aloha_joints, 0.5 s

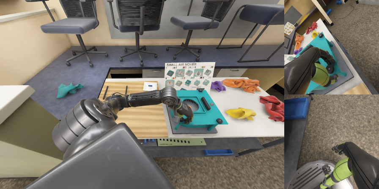R joints -31 14 0 63 85 -17 0, 141 -259 500, 16 70 -69, 54 -65 -53, 96, tips 15 -12 123, 21 106 124, 4 106 125, -13 107 122, -28 104 102. L joints 27 40 -35 124 46 -77 11, 419 129 915, 1 -1 -100, -75 66 -1, 35, tips 14 -23 124, 24 -72 126, 6 -75 126, -10 -40 66, -21 -39 59. Torso joints 455. Base. Head 50 47. Camera 72 63 1425, 44 53 -73, 77 -64 0
[0.479, 0.704, -0.615, 2.158, 0.811, -1.349, 0.185, 0.37, 0.014, -0.023, 0.124, 0.024, -0.072, 0.126, 0.006, -0.075, 0.126, -0.010, -0.040, 0.066, -0.021, -0.039, 0.059, -0.539, 0.242, 0.005, 1.096, 1.486, -0.297, 0.001, 1.00, 0.015, -0.012, 0.123, 0.021, 0.106, 0.124, 0.004, 0.106, 0.125, -0.013, 0.107, 0.122, -0.028, 0.104, 0.102, 0.455, 0.000, 0.000, 0.000, 0.877, 0.813]

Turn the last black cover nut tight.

[0.507, 0.731, -0.584, 2.060, 0.884, -1.306, 0.102, 0.34, 0.014, -0.023, 0.125, 0.024, -0.070, 0.126, 0.006, -0.071, 0.125, -0.010, -0.040, 0.066, -0.021, -0.039, 0.059, -0.538, 0.242, 0.006, 1.096, 1.487, -0.298, -0.001, 1.00, 0.015, -0.012, 0.123, 0.021, 0.106, 0.124, 0.004, 0.106, 0.125, -0.013, 0.107, 0.122, -0.028, 0.104, 0.102, 0.455, 0.000, 0.000, 0.000, 0.877, 0.813]
